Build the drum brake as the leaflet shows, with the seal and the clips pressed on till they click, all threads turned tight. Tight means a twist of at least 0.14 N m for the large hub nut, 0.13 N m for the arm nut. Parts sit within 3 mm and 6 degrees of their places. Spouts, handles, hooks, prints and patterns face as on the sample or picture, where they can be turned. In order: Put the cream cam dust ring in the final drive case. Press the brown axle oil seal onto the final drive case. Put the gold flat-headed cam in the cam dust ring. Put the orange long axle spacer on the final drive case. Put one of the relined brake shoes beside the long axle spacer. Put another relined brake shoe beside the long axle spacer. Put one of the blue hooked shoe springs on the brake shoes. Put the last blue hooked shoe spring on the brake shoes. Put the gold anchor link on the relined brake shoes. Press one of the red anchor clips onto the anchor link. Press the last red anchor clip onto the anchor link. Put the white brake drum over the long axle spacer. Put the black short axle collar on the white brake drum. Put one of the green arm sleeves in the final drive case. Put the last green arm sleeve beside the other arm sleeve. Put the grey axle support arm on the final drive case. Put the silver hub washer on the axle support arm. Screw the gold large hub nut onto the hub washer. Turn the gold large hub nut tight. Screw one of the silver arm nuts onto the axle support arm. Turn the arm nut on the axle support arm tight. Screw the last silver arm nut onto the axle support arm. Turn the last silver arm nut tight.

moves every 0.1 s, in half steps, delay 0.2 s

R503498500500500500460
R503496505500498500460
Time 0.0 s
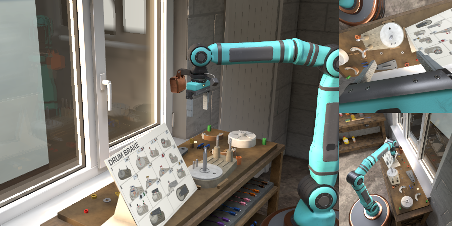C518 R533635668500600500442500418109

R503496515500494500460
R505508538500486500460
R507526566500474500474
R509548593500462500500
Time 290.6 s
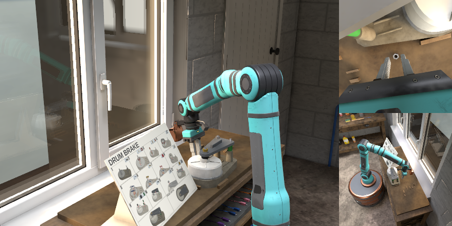C518 R536701707517598487440500420029

R499538498501486502500
R501528497
hold
hold
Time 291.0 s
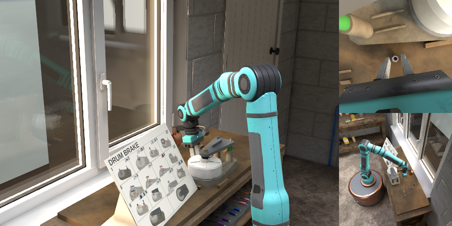C518 R536707707517598489447500415029

hold
R499498498500500500471
hold
hold
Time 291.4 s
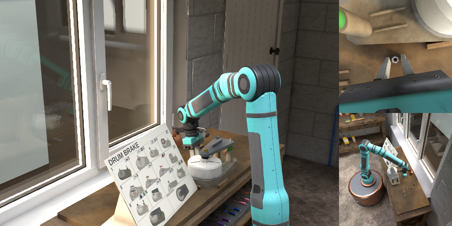C518 R536708707517598489447500415016

R502498499
hold
hold
R501498497
hold
R501500497
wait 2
R501486497
R503470501500496500500
R518442510500482500500
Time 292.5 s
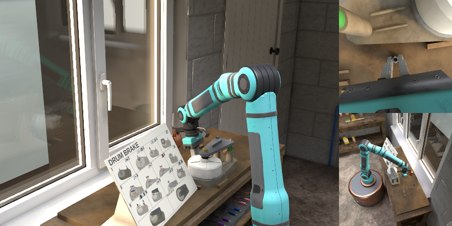C518 R536708707517598489447500415016

R534420522500466500500
R554404534500444500500
R569400539500426500500
R576396538502414499500
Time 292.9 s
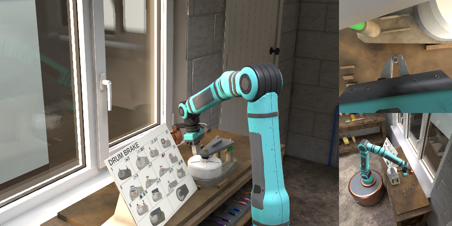C518 R539699709518598491457499410016

R577398529501410498500
R574402518500408498500
R570412507500406498500
R565430496500406498500
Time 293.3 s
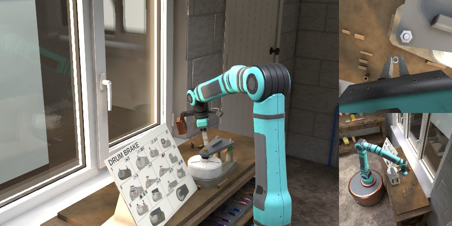C518 R551684715520598500501500400016

R561450483500406498500
R555466471500406500500
R551476459500406500500
R545480446500406500500
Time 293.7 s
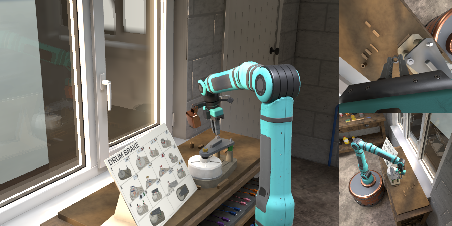C518 R561673715518598510551499414016

R541482434500406500500
R534486426500410500500
R529488424500416500500
R520496435499434498500
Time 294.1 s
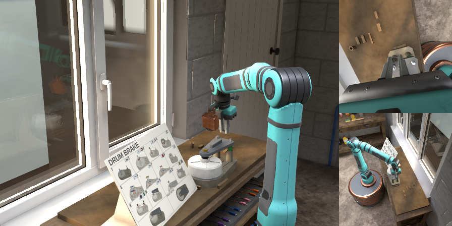C518 R569670705509598518590500456016

R513502451499454498500
R506504472
R503502485500488500500
hold
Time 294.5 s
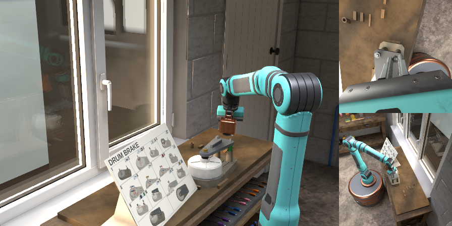C518 R571670697504598519599499483016

hold
hold
hold
R502500498
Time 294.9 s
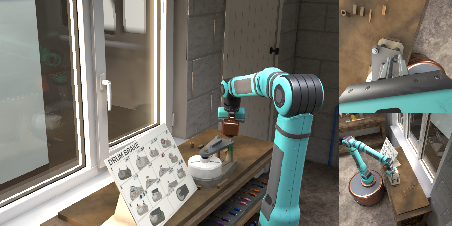C518 R571670696504598520599499486016

R502504500
R502508500
R502512500
R502516498
R502516498
R502514498
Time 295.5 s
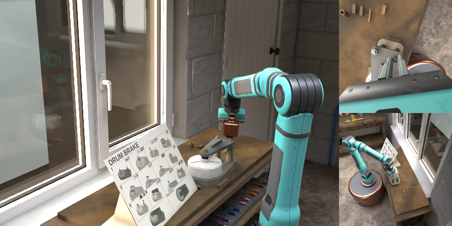C518 R572672696504598520599499486016

R502510498
hold
hold
hold
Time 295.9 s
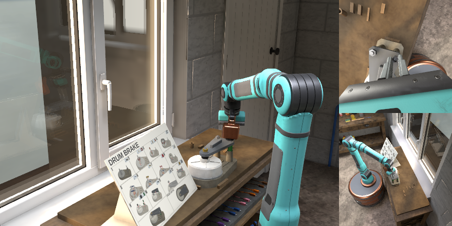C518 R572675696503598520599499486016

R500498498
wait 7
R500498498500500500510
R500498498500500500508
hold
hold
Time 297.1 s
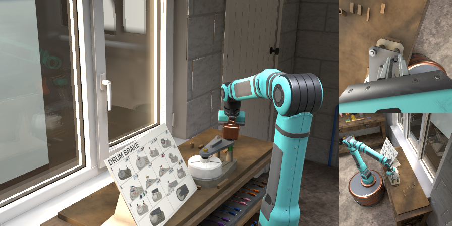C518 R572675696504598520599499486025

hold
R502498498494500501500
R502500498486500502500
R502502498476500505500
R500502498470500506500
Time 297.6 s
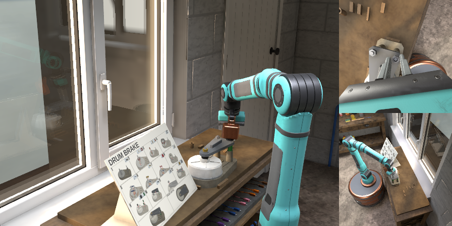C518 R572675696503599517599499486024

R500500498472500506500
R500498498478500503476
hold
hold
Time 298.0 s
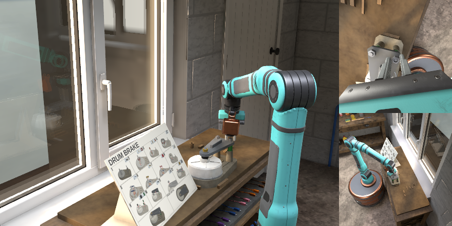C518 R572675696501600501599500486017

hold
R500498498500508500500
R500498498500532500500
R500498498500564500500
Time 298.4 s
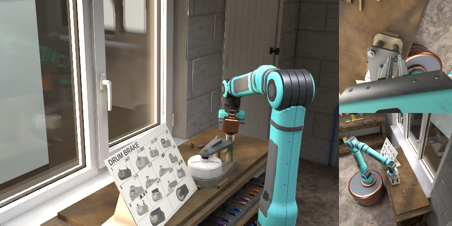C518 R572675696501600500599499486016

R499498496500600500500
R501498496500626500500
R501498497500642500500
R501498497500648500500
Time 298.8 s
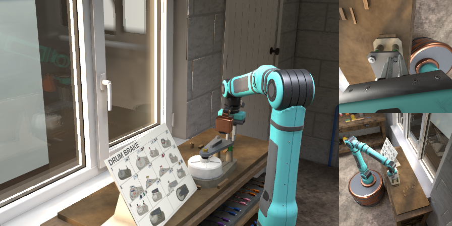C518 R572675696501600500583499444016

R500498497501652501500
R499498497502652501500
R499498497502652501500
R498498498502652500500
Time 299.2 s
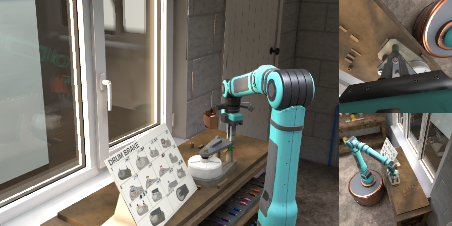C518 R572675696500600500505499400016

R498498498502652500500
R499498498502652499500
R499498498502652499500
R499498498502652499500
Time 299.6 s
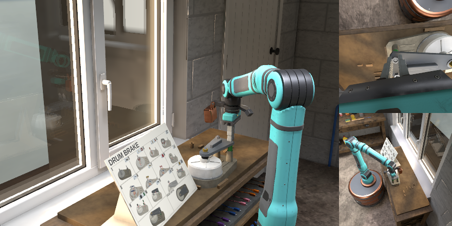C518 R572675696500600499437500422016

R498498499501652498500
R498498499501652498500
R500498500501652498500
R500498500502652498500
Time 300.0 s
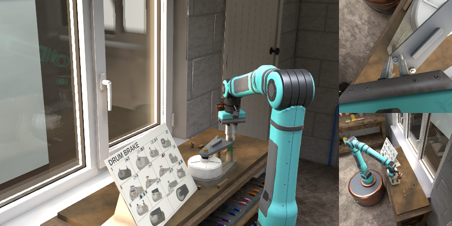C518 R572675696500600499400500494016

R500498500502652498500
R500498500501652497500
R500498500502652499500
R501498499501652499500
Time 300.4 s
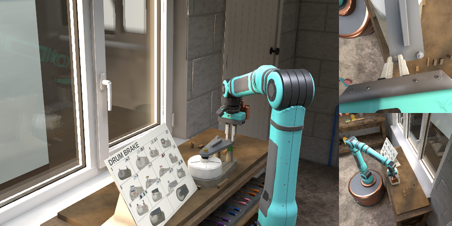C518 R572675696500600500429500570016

R501498498501652498500
R501498498501652498500
R500498498500652498500
R502498498500654498500
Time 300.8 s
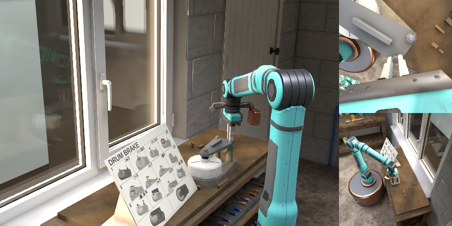C518 R572675696500600500504500600016

R501498498500650500500
R501498497500626500500
R500498497500596500500
R501498498500558500500
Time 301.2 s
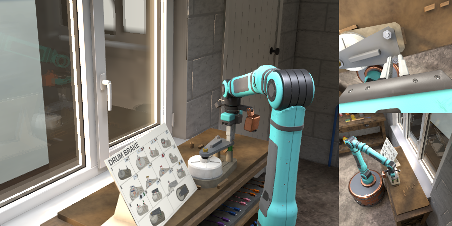C518 R572675696500600500579500561016

R501498498500530500500
hold
hold
hold
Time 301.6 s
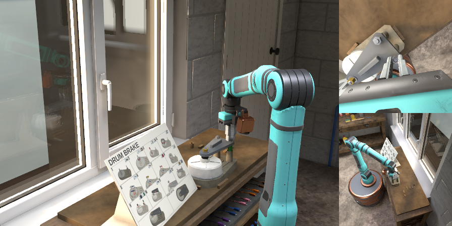C518 R572675696500600500589500545016

hold
R501498498500470500510
R501498498500438500508
R501498498500400500500
R499498497500376500500
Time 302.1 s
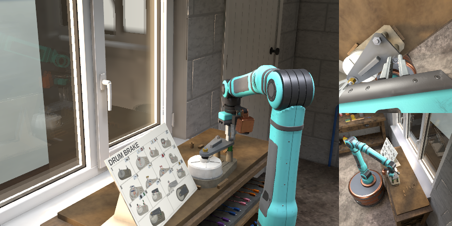C518 R572675696500600500586500551026

R500498497500360500500
R500498497500352500500
R501496497500348500500
R499496496500348500500
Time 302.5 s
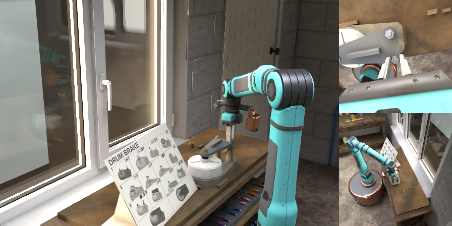C518 R572676696500600499536500593024

R500496496500348500500
R501498496500348500500
R501498498500348500500
R499498497502348501500
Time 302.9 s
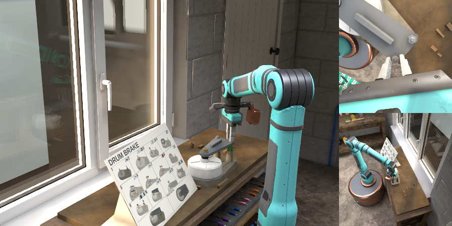C518 R572675696500600499455501589024

R500498497501348501500
R501498497501348502500
R501496497500348500500
R502496498500348500500
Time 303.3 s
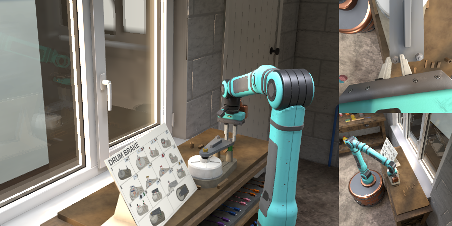C518 R572676696501600500404501527024

R502496498500348500500
R501498496500348502500
R501498498499348502500
R500498497499348502500
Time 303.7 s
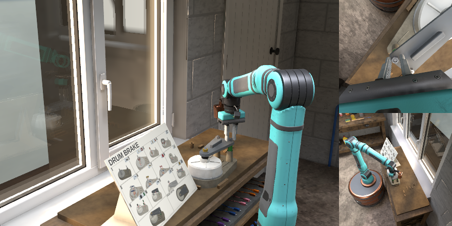C518 R572675696501600500415501447024

R500498497500348500500
R501498497500348500500
R501498498500348500500
R502496498498348500500
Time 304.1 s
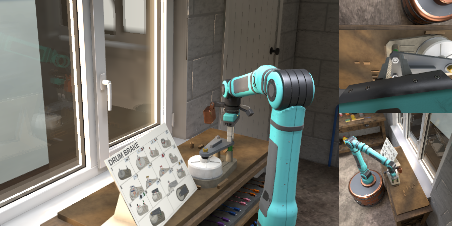C518 R572676696500600500483500401024

R500496498498352500500
R501496498500376500500
R499498497500406500476
R500498497500442500500
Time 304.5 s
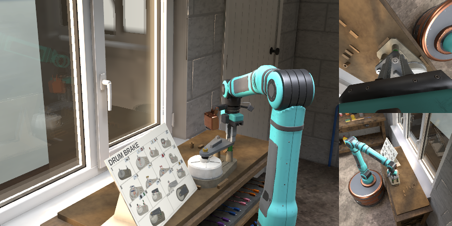C518 R572675696500600500567500426024

hold
hold
R501498497500500500500
R501498497500526500500
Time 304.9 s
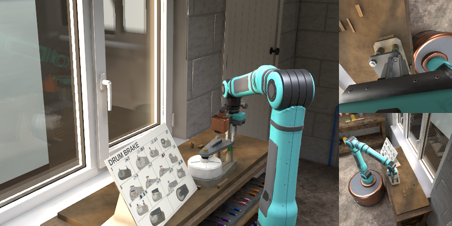C518 R572675696500600500583500445016

R501498497500556500500
R500498497500594500500
R500498497500622500500
R501498499500640500500
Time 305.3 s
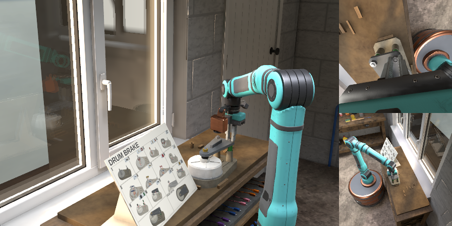C518 R572675696500600500573500431016

R501498498500648500500
R501498498501650498500
R501498496502650498500
R500498496502652498500
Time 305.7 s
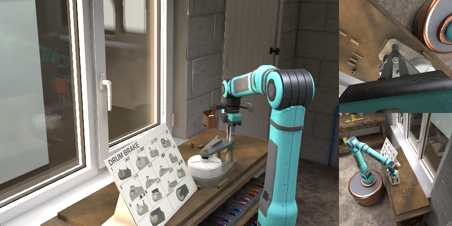C518 R572675696500600499496499400016

R501498496502652500500
R501498497502652499500
R500498497502652499500
R500498497501652498500
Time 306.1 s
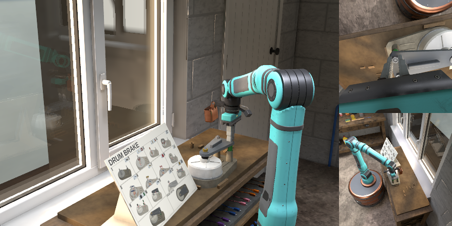C518 R572676696500600500431500428016

R500498496501652498500
R501498496501652498500
R500498496500652498500
R499498496500652498500
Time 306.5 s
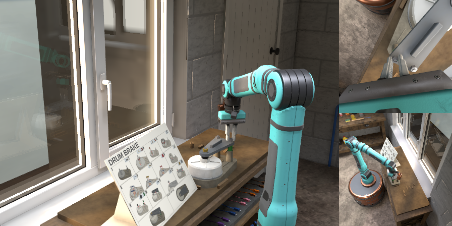C518 R572676696500600500401500514016

R499498496500652500500
R500498496500652500500
R500498497500652500500
R499498497500652500500
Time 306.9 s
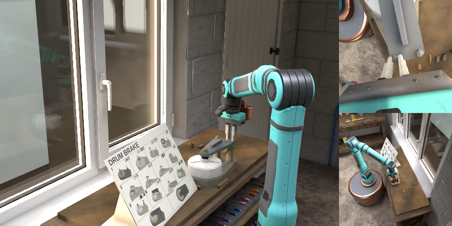C518 R572676696500600500435500576016

R499498497500652500500
R498498498500652500500
R500498498500652500500
R500498498500650500500
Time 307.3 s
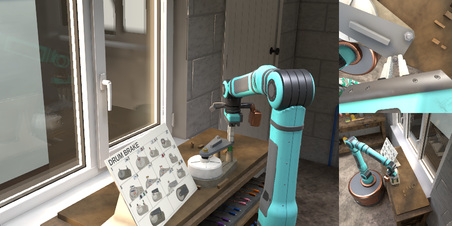C518 R572676696500600500523500597016

R499498498500628500500
R499498498500598500500
R499498499500562500500
hold
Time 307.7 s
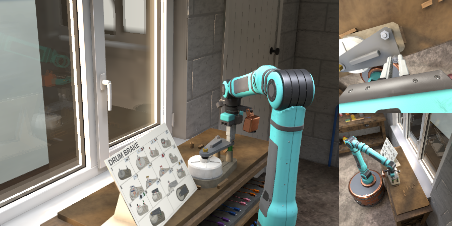C518 R572676696500600500579500562016

hold
hold
hold
hold
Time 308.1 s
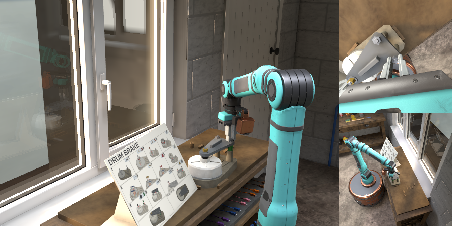C518 R572676696500600500589500545016

R501498498500500500500
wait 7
R501498498500470500510
R501498498500438500508
R501498498500400500500
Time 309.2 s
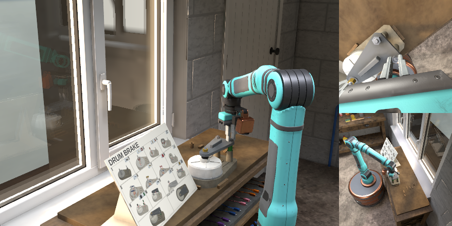C518 R572676696500600500588500547026

R499498497500374500500
R498498499500358500500
R499496498500352500500
R499496498500350500500
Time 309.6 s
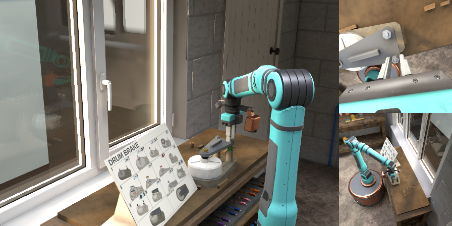C518 R572676696500600500545500589024

R501496498500348500500
R500498496500348500500
R501498496500348500500
R499498497500348500500
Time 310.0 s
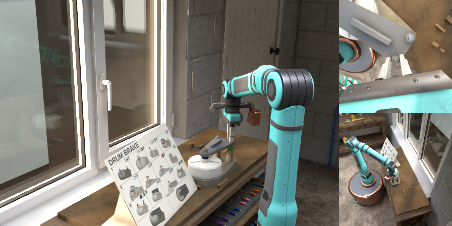C518 R572676696500600499465501594024

R501498498502348501500
R501498499501348501500
R501498497501348502500
R501496497500348500500
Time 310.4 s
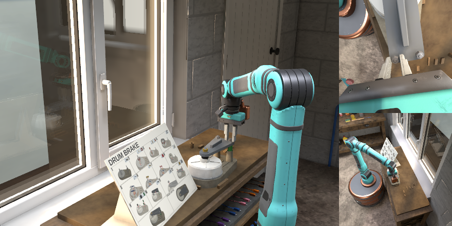C518 R572676696501600500407501537024

R499496496500348500500
R500496496500348500500
R501498496500348502500
R501498498499348502500
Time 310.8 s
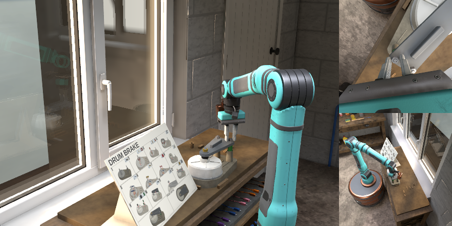C518 R572676696501600500410501456024

R501498498499348502500
R502498499500348500500
R501498497500348500500
R501498498500348500500
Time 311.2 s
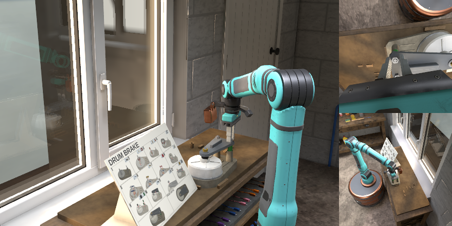C518 R572676696500600500472500404024

R500496498498348500500
R500496498498352500500
R501498498500374500500
R501498498500404500476
